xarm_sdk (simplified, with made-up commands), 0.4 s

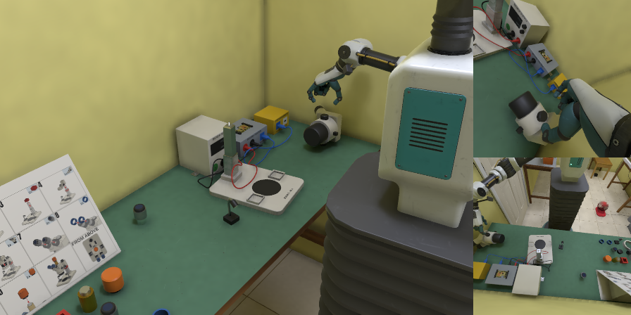R 458 -603 903, 1 -9 -100, 98 21 -1, 41, tips 15 8 117, 15 85 117, 7 43 74, -10 40 66, -22 39 60. Base. Camera -113 812 1570, 48 -71 -51, -84 -54 -4
arm.set_servo_cartesian([457.6, -603.2, 903.2, -179.3, 5.0, 102.3])
arm.set_gripper_position(366)
arm.move_thumb(14.9, 8.1, 116.7)
arm.move_index(14.9, 85.4, 117.4)
arm.move_middle(6.6, 43.4, 73.8)
arm.move_ring(-9.9, 39.9, 66.0)
arm.move_little(-21.7, 38.8, 59.6)
base.move(0.0, 0.0, 0.0)

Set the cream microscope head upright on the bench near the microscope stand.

arm.set_servo_cartesian([458.7, -606.3, 894.4, -179.4, 4.7, 102.5])
arm.move_thumb(15.0, 8.3, 116.4)
arm.move_index(14.9, 85.9, 117.5)
arm.move_middle(6.6, 43.4, 73.9)
arm.move_little(-21.5, 38.8, 59.7)
base.move(0.1, 0.0, 0.0)
